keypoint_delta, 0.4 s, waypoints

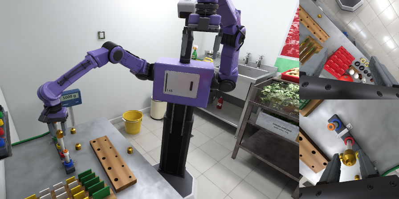R -402 525 674, 0 100 0, -98 0 -19, 41. L 176 123 623, 0 100 0, 96 0 -28, 94. Base. Camera 704, 2 44 90, 100 -4 0

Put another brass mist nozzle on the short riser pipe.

R500491501508500501490500498 L500500500 B500500500
